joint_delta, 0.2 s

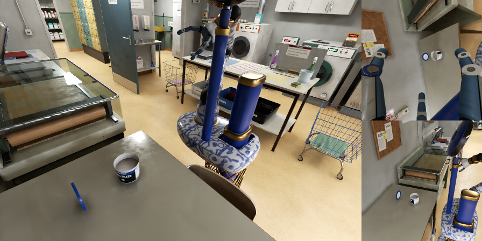R joints -115 -57 8 113 -34 84 -110, 95 159 519, 28 78 -56, -62 -30 -73, 142, tips 0 -82 147, 71 41 147, -71 41 147. Torso joints 528. Camera -486 783 669, 59 -59 -55, -69 -72 4

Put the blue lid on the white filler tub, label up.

R529538456569460368588500t500500500i500500500m500500500
